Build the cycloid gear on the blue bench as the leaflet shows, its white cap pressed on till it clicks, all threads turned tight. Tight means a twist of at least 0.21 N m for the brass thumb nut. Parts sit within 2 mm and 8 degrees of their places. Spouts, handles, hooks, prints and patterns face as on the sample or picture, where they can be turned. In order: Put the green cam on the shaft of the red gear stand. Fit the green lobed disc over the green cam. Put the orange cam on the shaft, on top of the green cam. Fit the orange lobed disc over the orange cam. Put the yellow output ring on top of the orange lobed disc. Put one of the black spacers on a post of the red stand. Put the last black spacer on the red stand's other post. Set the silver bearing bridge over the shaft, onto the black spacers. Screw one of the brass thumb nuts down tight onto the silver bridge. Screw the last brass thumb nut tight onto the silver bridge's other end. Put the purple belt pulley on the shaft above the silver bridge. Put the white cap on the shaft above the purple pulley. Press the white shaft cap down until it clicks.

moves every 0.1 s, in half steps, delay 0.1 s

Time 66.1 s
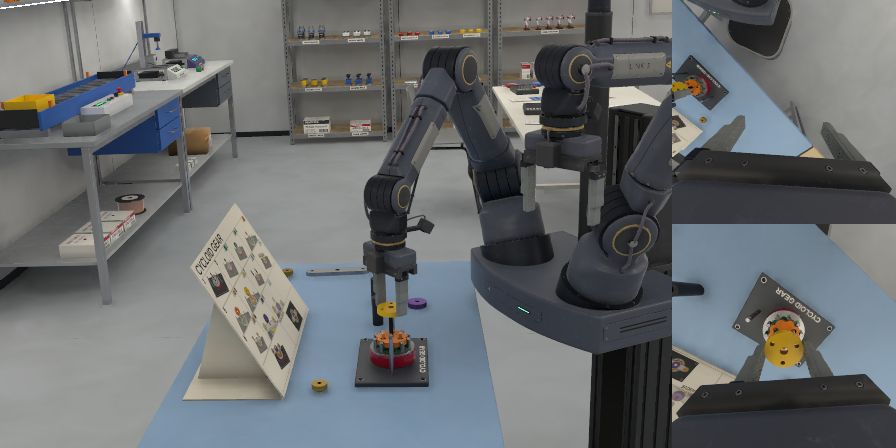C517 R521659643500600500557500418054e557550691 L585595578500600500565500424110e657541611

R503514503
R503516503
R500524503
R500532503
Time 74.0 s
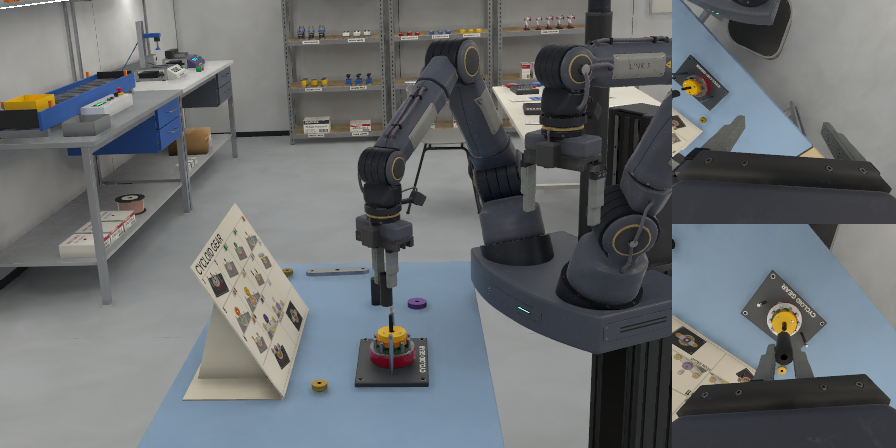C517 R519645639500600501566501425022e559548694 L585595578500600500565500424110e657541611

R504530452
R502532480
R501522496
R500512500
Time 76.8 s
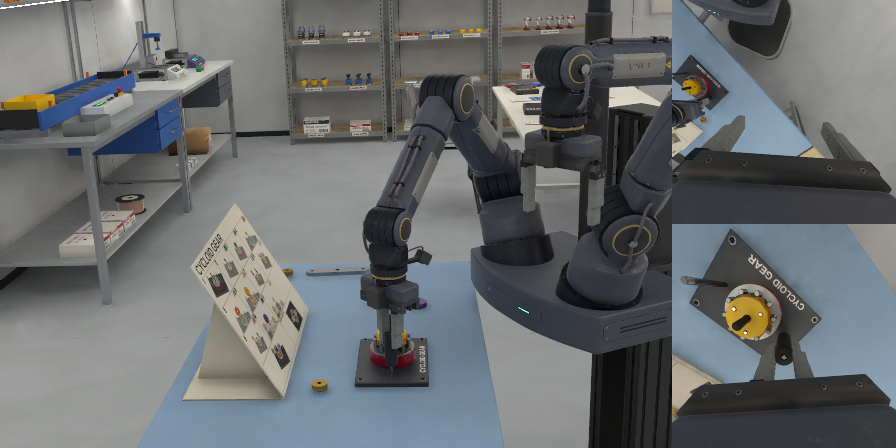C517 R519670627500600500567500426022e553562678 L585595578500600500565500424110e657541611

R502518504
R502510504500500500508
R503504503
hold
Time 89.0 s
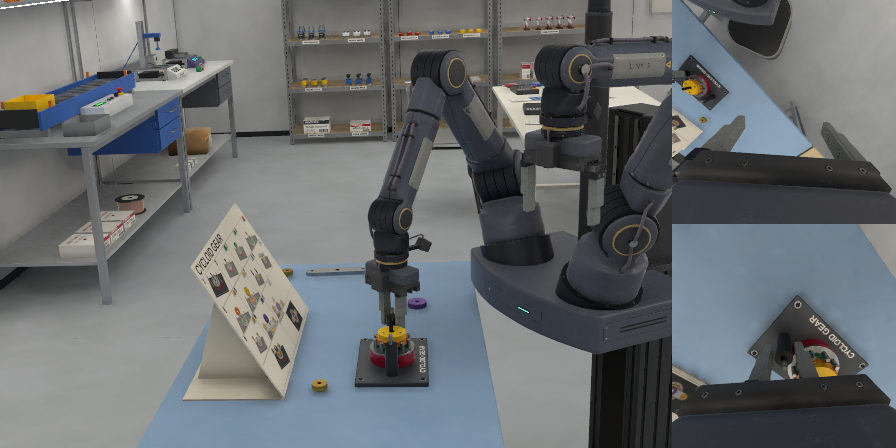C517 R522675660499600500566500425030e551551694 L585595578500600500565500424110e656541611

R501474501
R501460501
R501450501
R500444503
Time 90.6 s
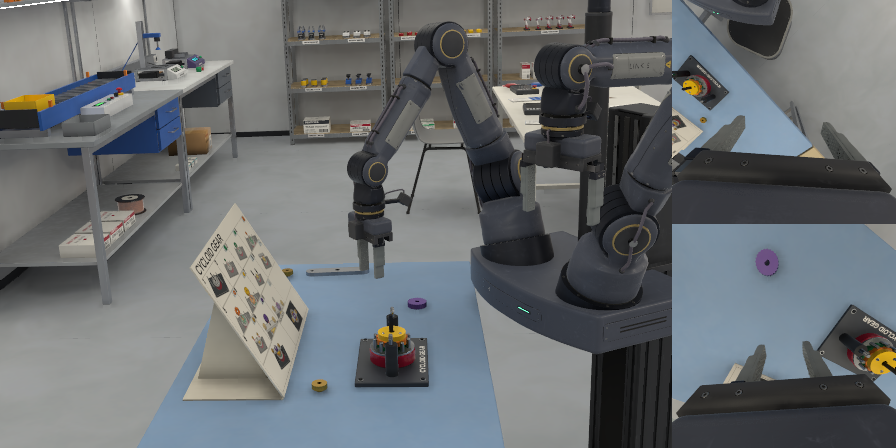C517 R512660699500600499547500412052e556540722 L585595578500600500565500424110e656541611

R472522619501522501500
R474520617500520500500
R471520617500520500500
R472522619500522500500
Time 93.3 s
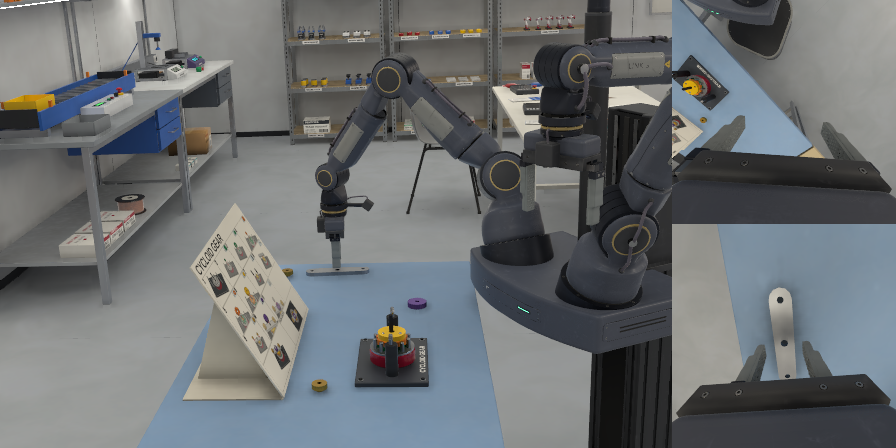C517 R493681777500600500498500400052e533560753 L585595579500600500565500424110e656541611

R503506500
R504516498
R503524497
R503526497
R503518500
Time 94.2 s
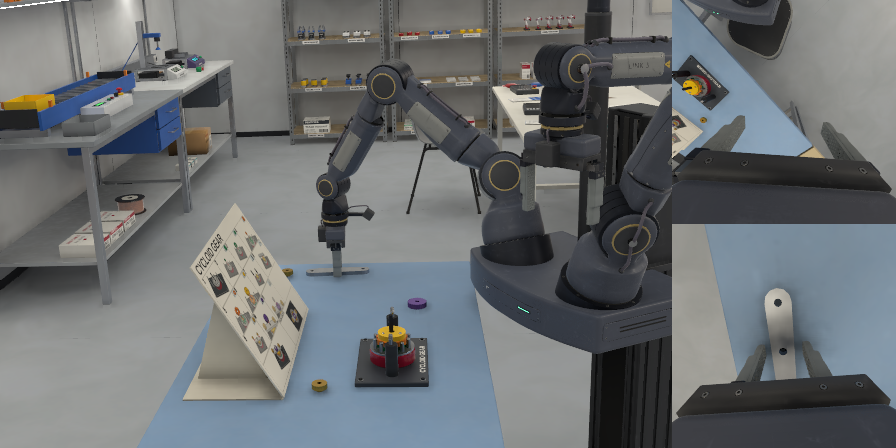C517 R493687776500600500498500400052e530563754 L585595579500600500565500424110e656541611

hold
hold
hold
hold
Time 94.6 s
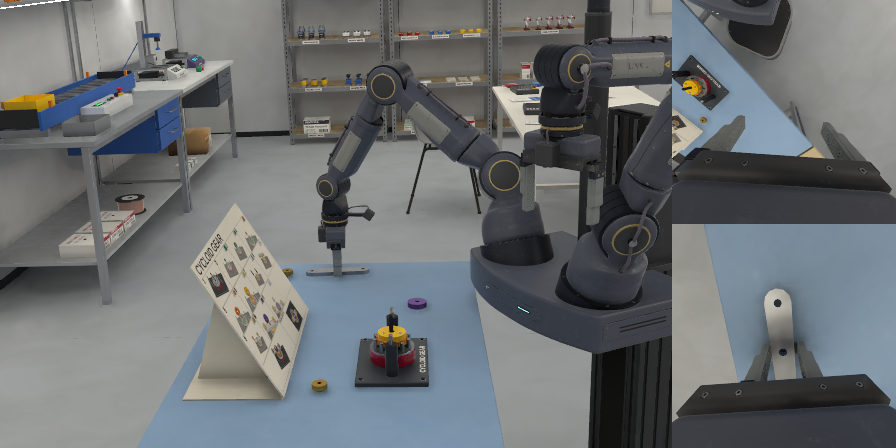C517 R493687776500600500498500400031e530563754 L585595579500600500565500424110e656541611

hold
hold
R501498501500500500494
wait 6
R501488499
R501474496500498500500
R505460483500494500500
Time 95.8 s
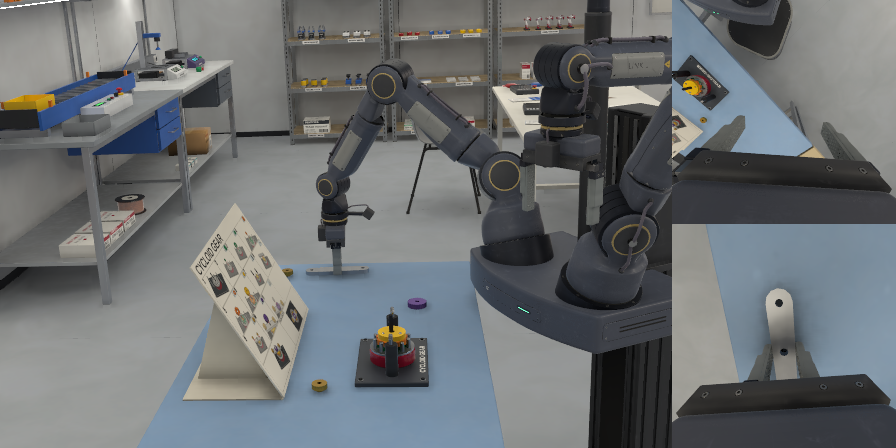C517 R493687776500600500498500400031e531563754 L585595579500600500565500424110e656541611

R510452468500490500500
R515454443500482500500
R519462420500474500500e530462462
R523468401500468500500e528464455
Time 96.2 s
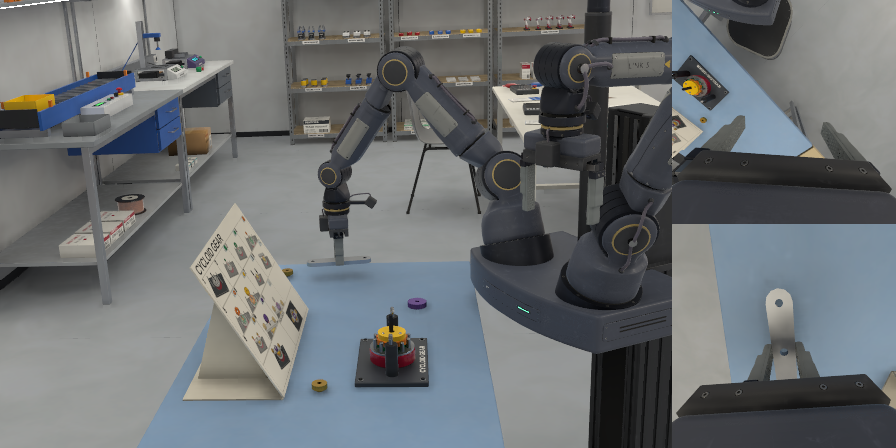C517 R495677767500600500509500400031e536556750 L585595579500600499565499424110e656541611

R522474393500466500500
R525476387500464500500
R526476388499462499500
R525476387499462499500
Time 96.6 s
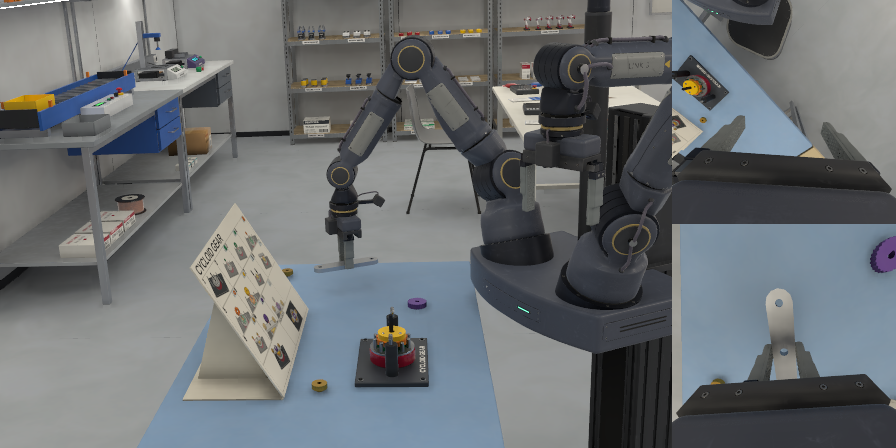C517 R500671743500600501535501406031e543548740 L585595579500600499565499424110e656541611

R525476387500464500500
R525478387500464500500
R526476386499462499500
R525478387499462499500
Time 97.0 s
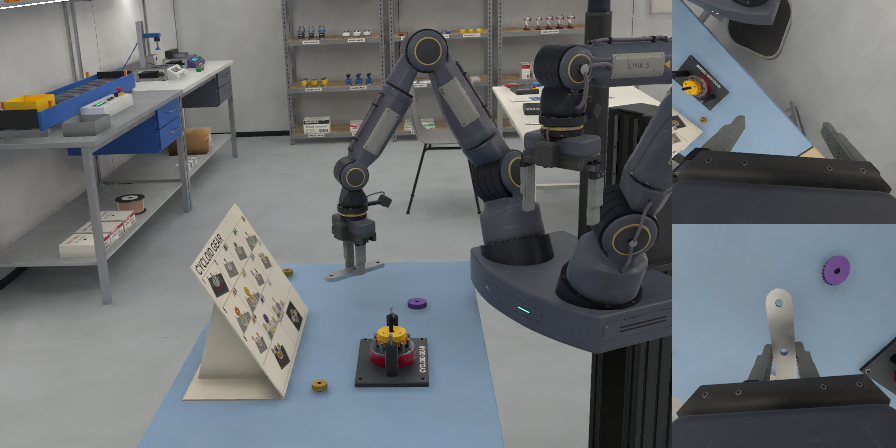C517 R505667718500600501560500420031e548544732 L585595578500600500565500424110e656541611

R525478390499464501500
R525478387499464501500
R525476390500464500500
R525476387499464499500
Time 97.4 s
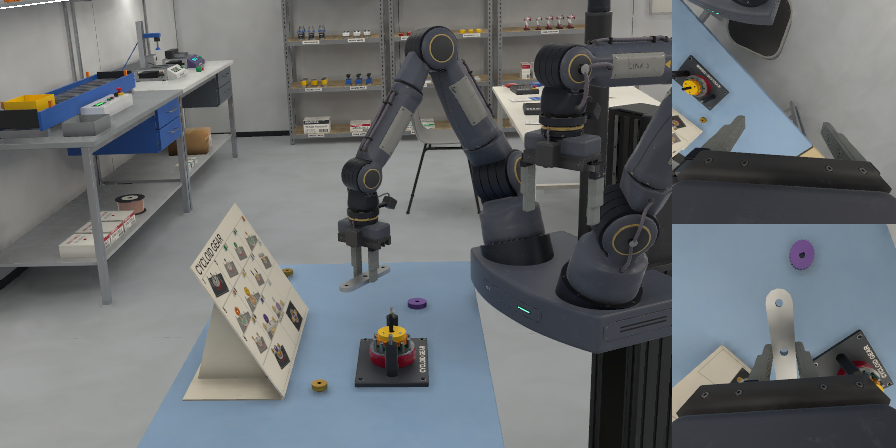C517 R510663697500600500577501437031e551543723 L585595578500600500565500424110e656541611

R525476387499464499500
R524478389500464500500e508508447
R524478389499462501500e508510444
R524480394497464500500
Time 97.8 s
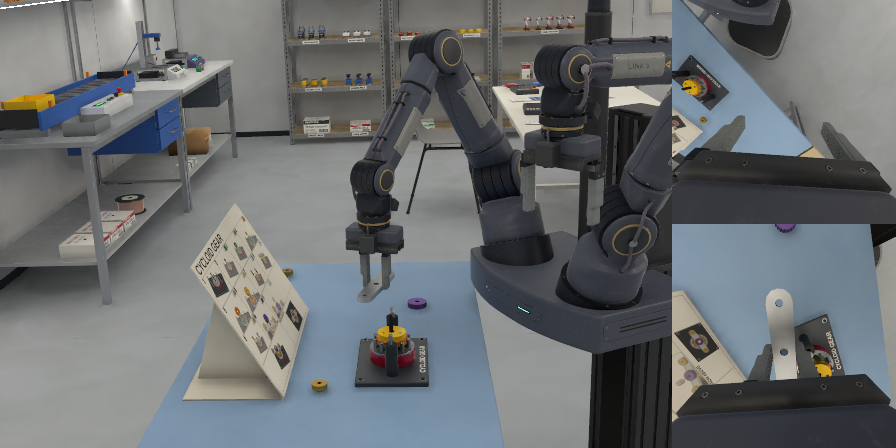C517 R515657669500600501593500464031e552544713 L585595578500600500565500424110e656541611

R521484403499468499500
R519494420500474500500
R516504433500478500500
R511514456499484501500
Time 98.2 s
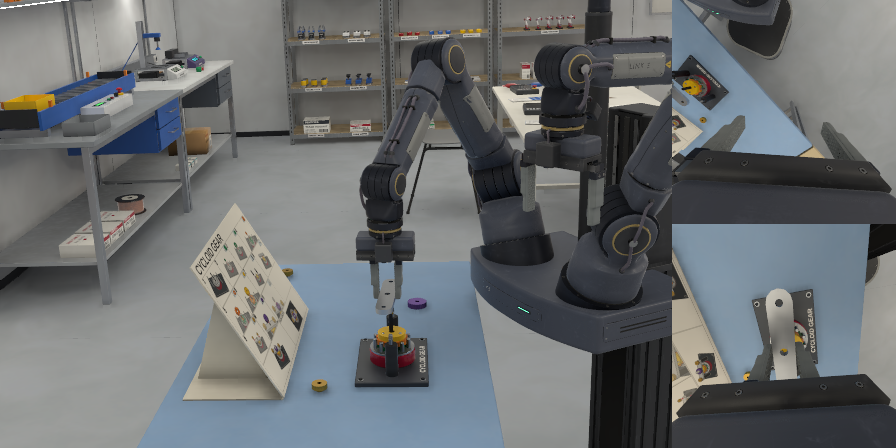C517 R520655649500600501599500486031e552547702 L585595578500600500565500424110e657541611

R506518476497492500500
R504514490
R501508499500498500500
hold
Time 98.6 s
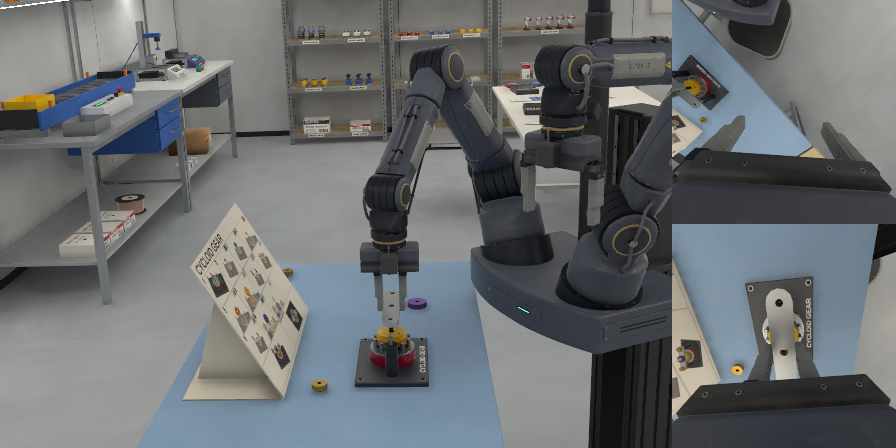C517 R521659643500600500600500491031e551550697 L585595578500600500565500424110e657541611

R500500503500500500500
hold
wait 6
R502498504
R500498506
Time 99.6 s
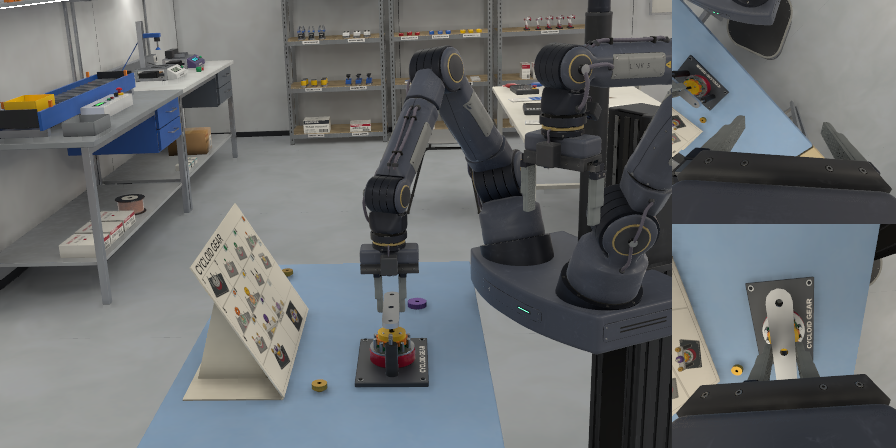C517 R521659643500600500600500492031e551551696 L585595578500600500565500424110e657541611

hold
hold
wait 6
R501504501
R501510501
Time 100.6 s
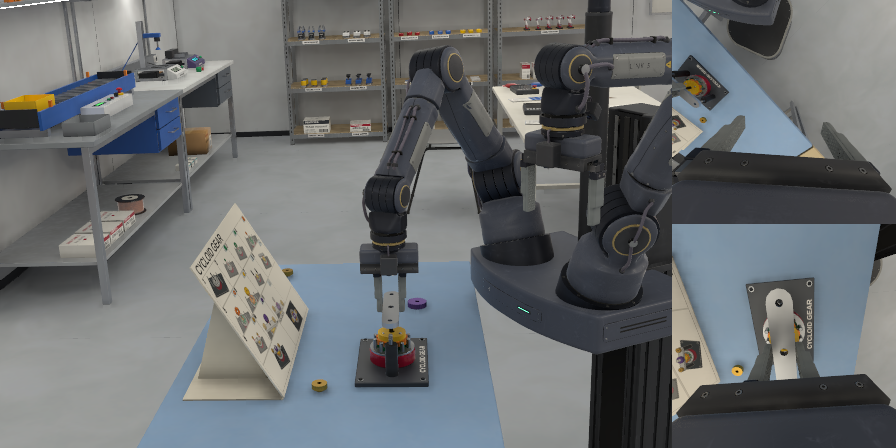C517 R521659644500600500600500492031e551551696 L585595578500600500565500424110e657541611

R500516503
R500516503
R500514503
R503514503
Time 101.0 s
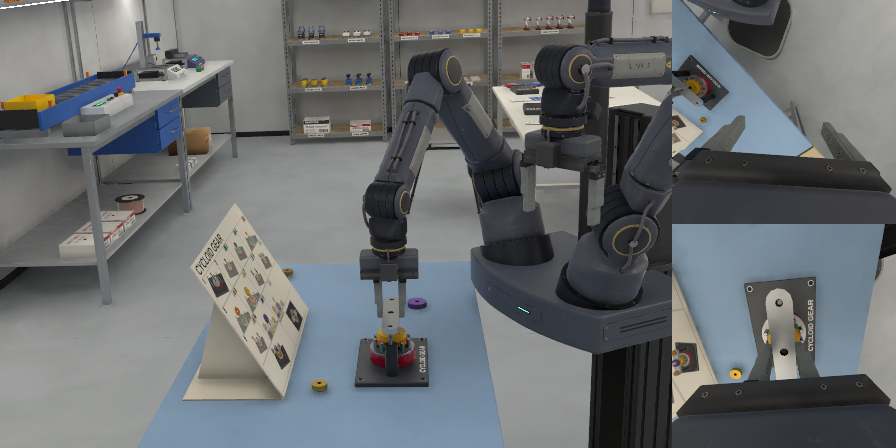C517 R520663644500600500600500492031e550552695 L585595578500600500565500424110e657541611

R503518503
R501522501
R500518503
R500512503500500500510
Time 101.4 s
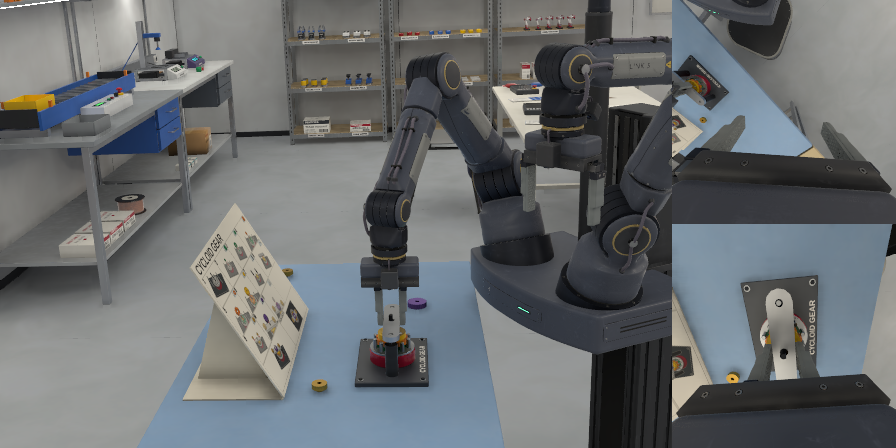C517 R521667644500600500600500492031e548554693 L585595578500600500565500424110e657541611

R500506503499500501506
hold
R503498503
hold
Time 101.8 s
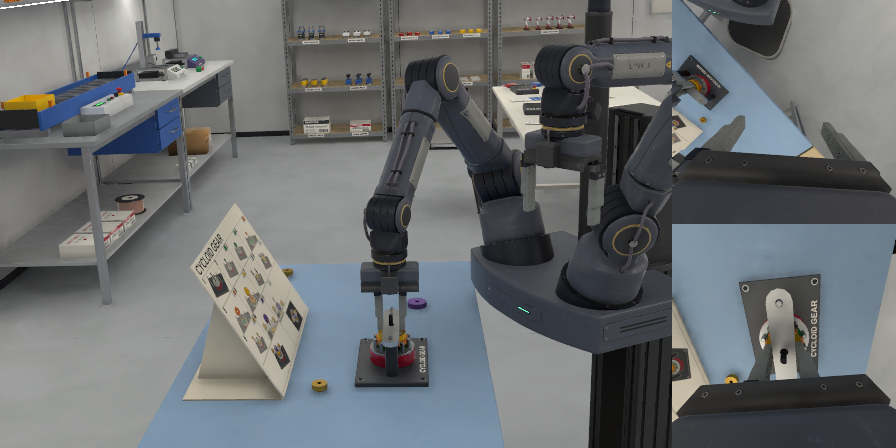C517 R520669644500600500600500492031e548555692 L585595578500600500565500424110e657541611

hold
hold
hold
R500488503
R500474503
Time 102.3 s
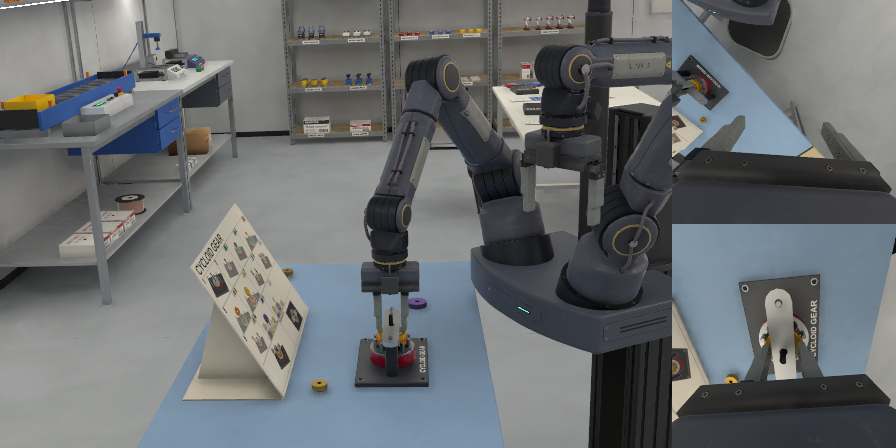C517 R521669644500600500600500492037e548555692 L585595578500600500565500424110e657541611

R501460501
R500452500
R491452495500490500500
R480460490500480500500
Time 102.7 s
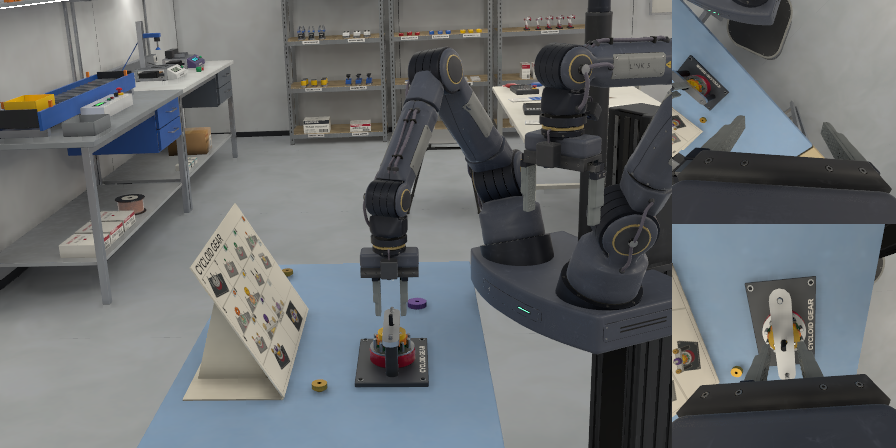C517 R520660644499600500600500492037e550551696 L585595578500600500565500424110e657541611

R464478480501466499500
R452494469501454499513
R440510461500442500500
R432520456499432501500
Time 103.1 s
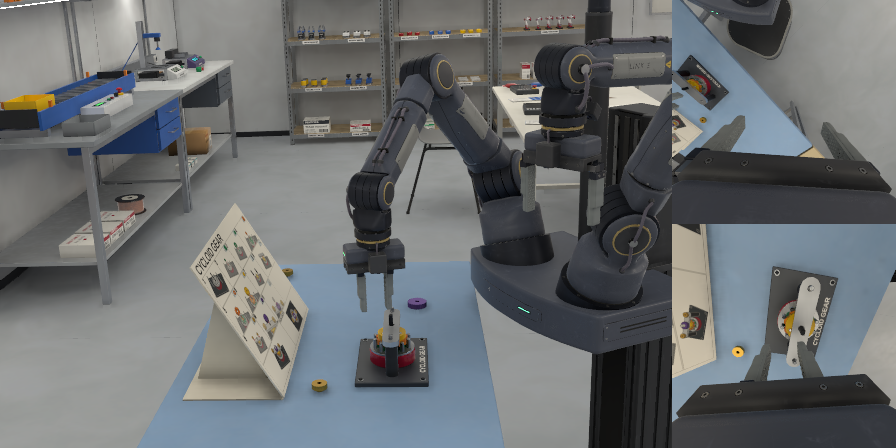C517 R513656639500600500599500516037e546554696 L585595578500600500565500424110e656541611

R426526451499424499500
R426530451499426499500
R426540454499428501500
R433548457499434501500
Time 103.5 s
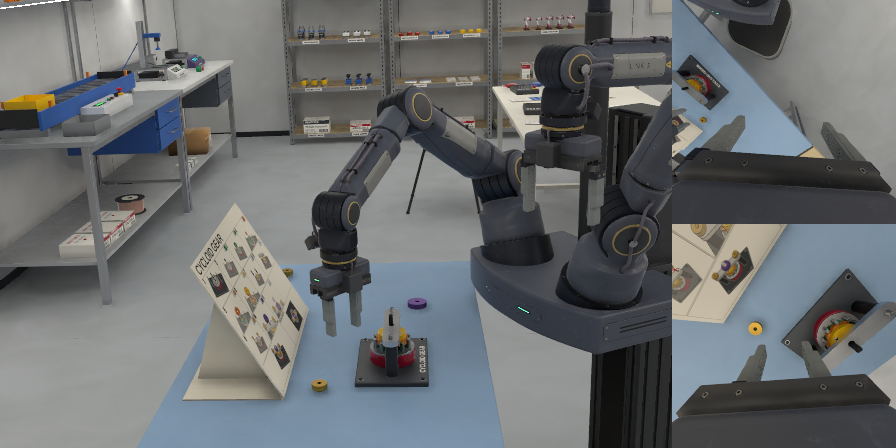C517 R495663627501600500572499569050e534570689 L585595578500600500565500424110e657541611

R449556467499448501500
R465560479499464501500
R484552488499480501500
R493538496499492501500
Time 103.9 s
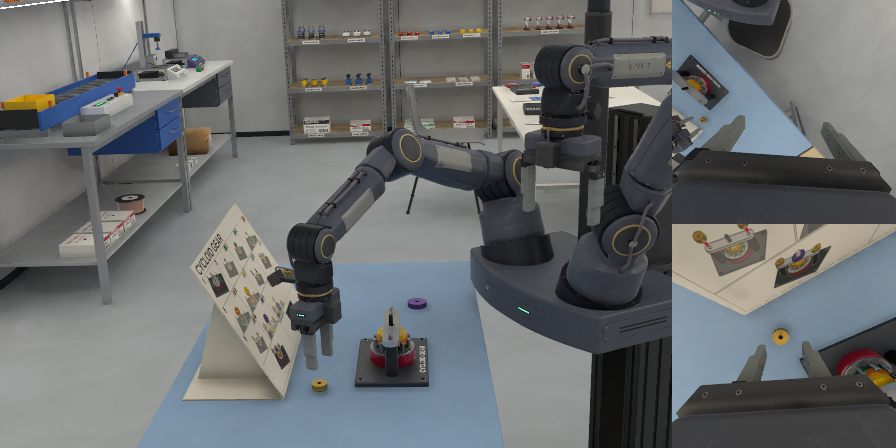C517 R485674620501600501545499589050e527590681 L585595578500600500565500424110e657541611

R497522500
R500512503
R501502501
hold
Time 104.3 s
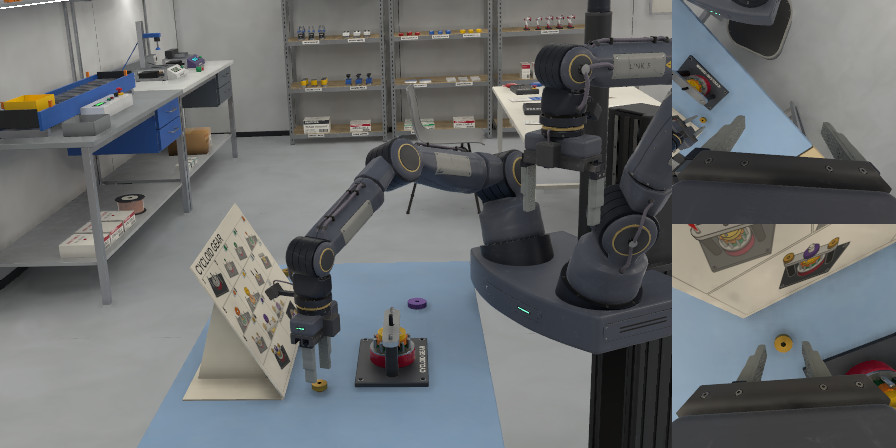C517 R484680620501600500542499591050e527595680 L585595578500600500565500424110e657541611

hold
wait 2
R501508501
R501518501
R501526501
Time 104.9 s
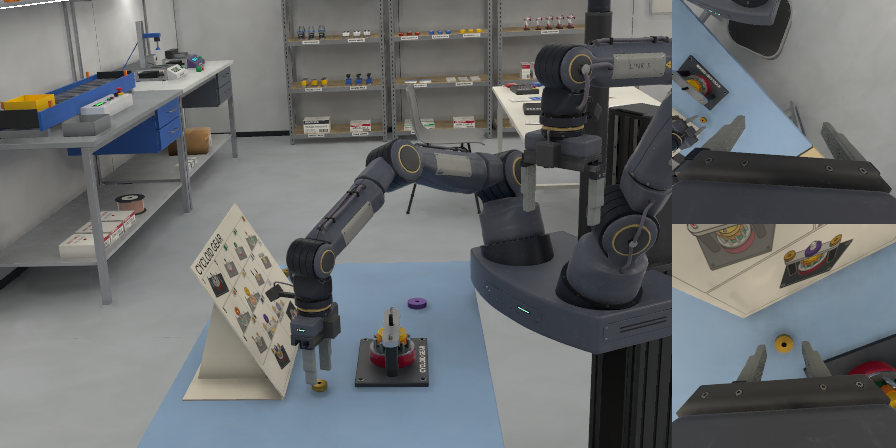C517 R484681619501600500542500591050e527595680 L585595578500600500565500424110e657541611

R501528501
R503520503
R501510501
hold
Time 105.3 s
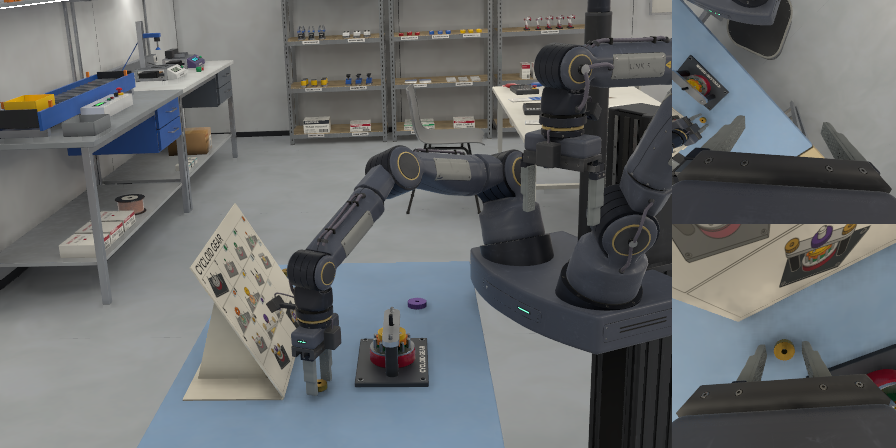C517 R484686619501600500542500591050e526598679 L585595578500600500565500424110e657541611

hold
hold
R502498504500500500468
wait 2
R501498501
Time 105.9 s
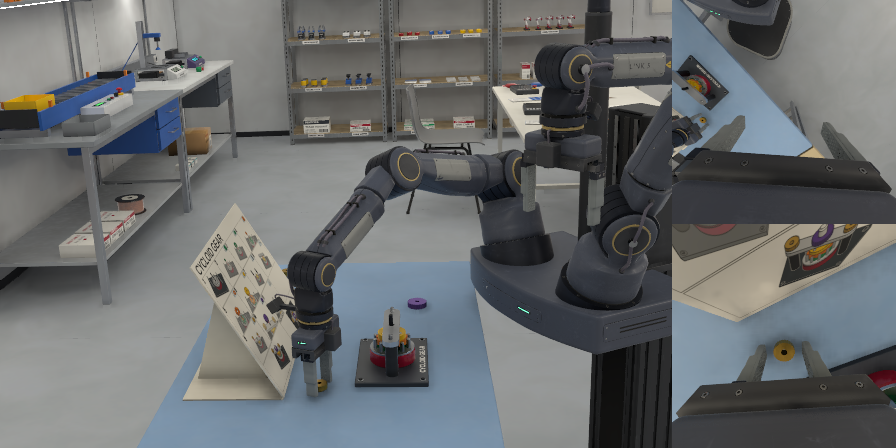C517 R484687619501600500542499591045e526599679 L585595578500600500565500424110e657541611

hold
hold
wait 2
R500488503
R503476503499498501500
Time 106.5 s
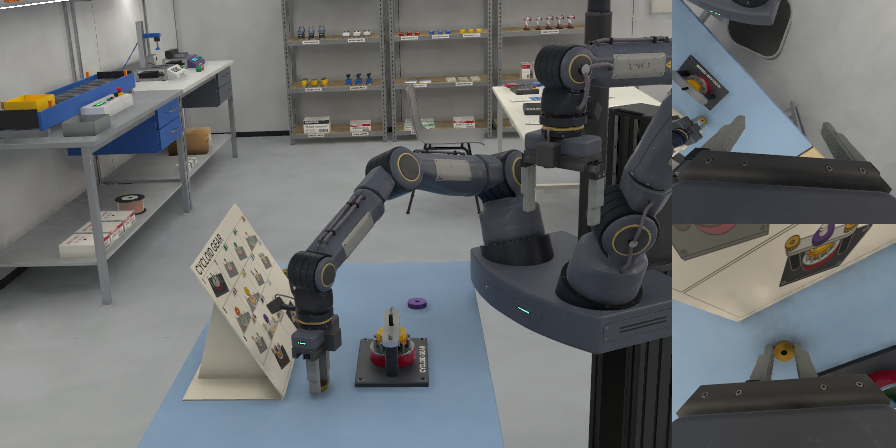C517 R484687619501600500542499591028e526599679 L585595578500600500565500424110e657541611

R513460504499496501500
R523448508500492500500
R540440512500484500500
R557438517500476500500
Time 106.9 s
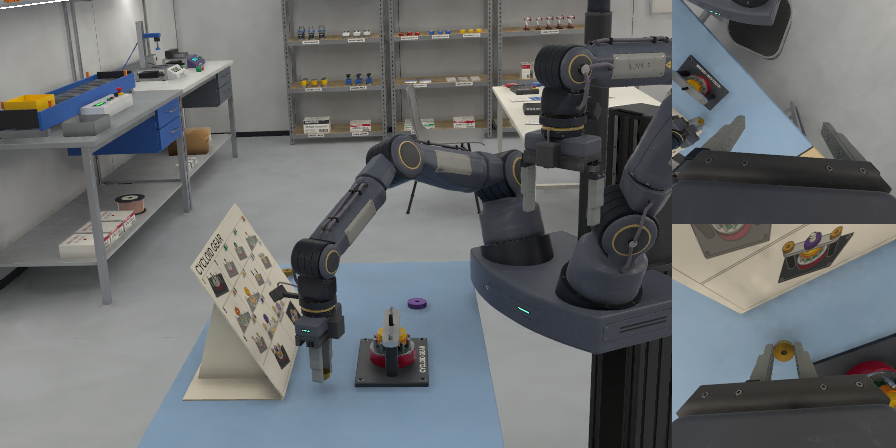C517 R486681619500600500540500592028e527592681 L585595578500600500565500424110e657541611

R574436520500470500500
R584438521501468499500
R584446521501468499500
R579456521501470499500
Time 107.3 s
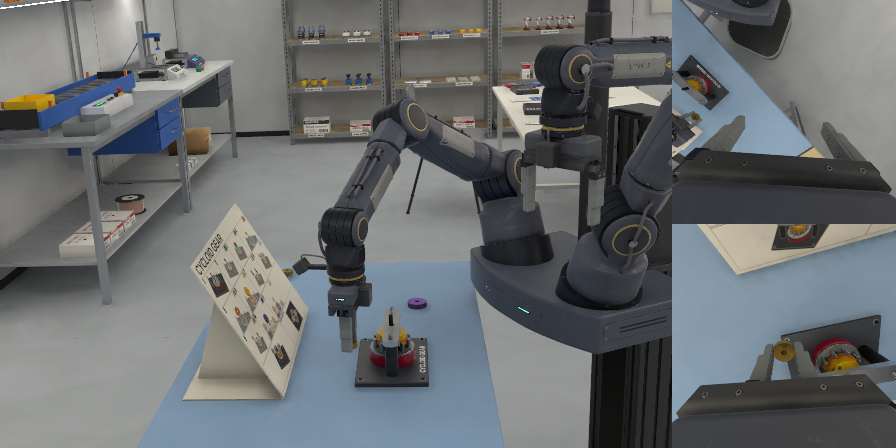C517 R499668623500600500522500598028e532574688 L585595578500600500565500424110e657541611

R567468518500474500500e526454519
R554480515500478500500
R536498511501486499500
R523510508501492499500
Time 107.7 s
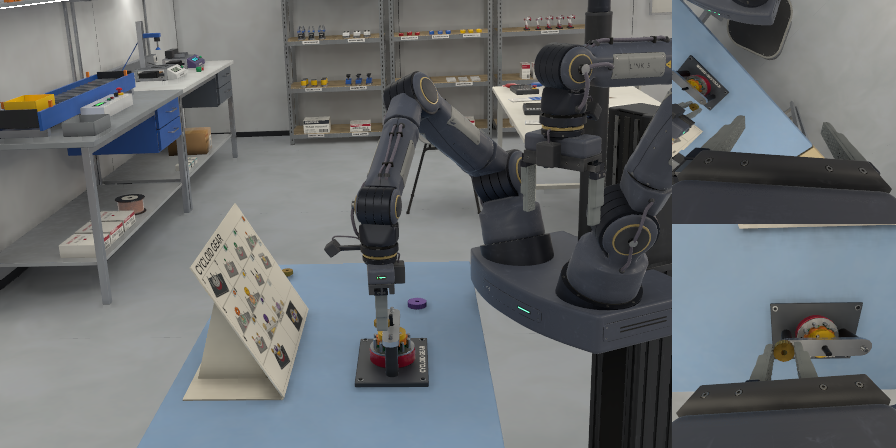C517 R516659627499600500499500600028e537563692 L585595578500600500565500424110e657541611

R512512505499496499500
R503508503
hold
hold
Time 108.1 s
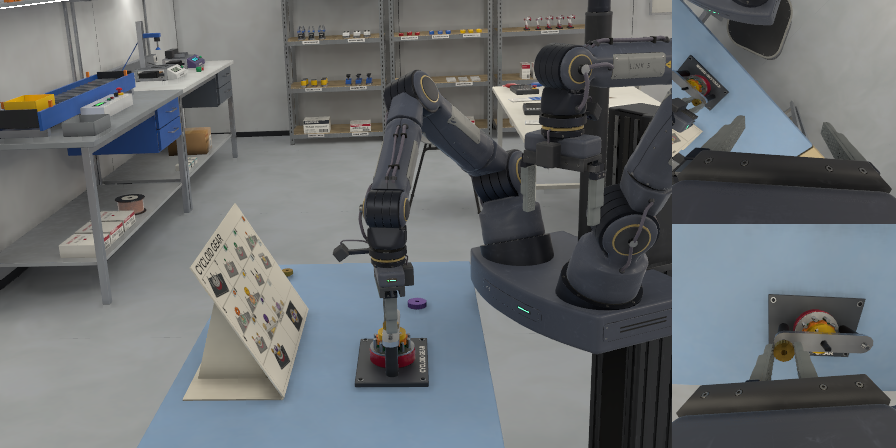C517 R519662627501600500495500600028e537563692 L585595578500600500565500424110e657541611

hold
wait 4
R500502503
R500508503500500503500
R500510503
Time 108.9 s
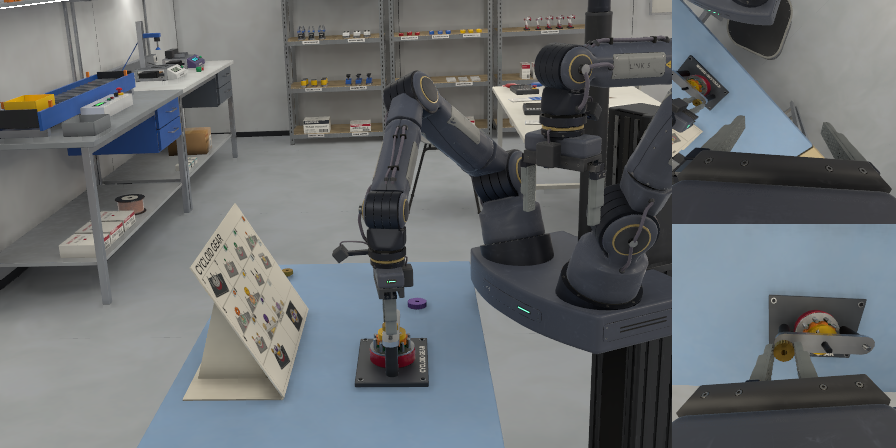C517 R519662627500600500495500600028e537564692 L585595578500600500565500424110e657541611

R503508503
R503508503
R501506501
R500502503
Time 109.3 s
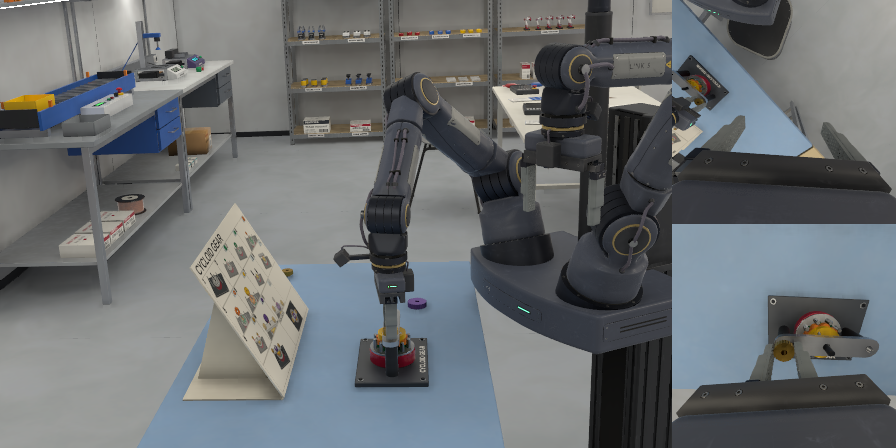C517 R519664627499600500495500600028e537564691 L585595578500600500565500424110e657541611

hold
hold
R500500503500524500500
R500500503500552500500
R500500503500580500500
